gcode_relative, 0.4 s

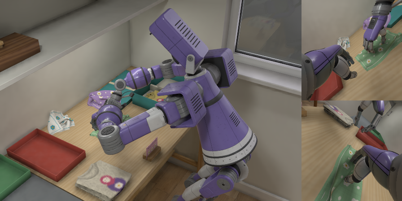R 549 45 25, -1 2 -100, 0 100 2, 55, tips 15 12 125, 21 82 125, 4 82 126, -13 82 122. L 496 195 110, 0 0 -100, -98 17 0, 26, tips 15 -26 124, 21 -68 125, 4 -67 125, -13 -68 122. Base. Camera -515 1331 1281, 44 -70 -55, -85 -53 0

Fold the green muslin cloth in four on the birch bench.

T1 G91 G1 X-0.6 Y-0.2 Z-9.4 A0.0 B0.0 C0.0 S54.9
T2 G91 G1 X0.0 Y0.0 Z0.0 A0.0 B0.0 C0.0 S26.6
